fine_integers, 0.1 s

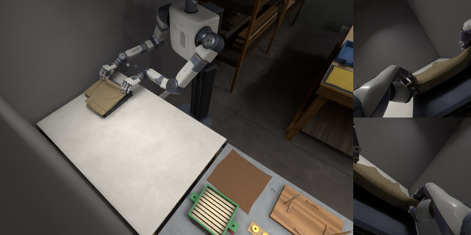R 586 -347 71, 64 17 -75, 72 19 67, 2, tips 16 43 122, 18 61 125, 3 60 126, -12 54 122, -28 55 110. L 525 -152 71, 68 0 -73, -72 -19 -67, 0, tips 19 -44 123, 29 -59 126, 3 -57 126, -12 -53 120, -28 -52 109. Base. Camera 792 897 1061, -35 -50 -80, -81 59 -2
58569,-34745,7120,15771,20494,7802,244,1573,4290,12223,1784,6058,12542,288,6011,12581,-1244,5380,12160,-2786,5529,10962,52468,-15211,7093,-19717,16259,-7787,0,1920,-4440,12278,2931,-5936,12625,323,-5747,12605,-1167,-5311,11952,-2780,-5215,10943,0,0,0

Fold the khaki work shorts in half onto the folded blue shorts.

58474,-34854,7075,15778,20459,7782,0,1955,7234,10609,1983,3974,11731,421,4727,11980,-1202,5355,12208,-2780,5525,10963,52250,-15262,7093,-19716,16265,-7782,0,2007,-7478,10505,2002,-3774,11703,411,-4603,11977,-1244,-5346,11982,-2771,-5210,10943,8,3,-1
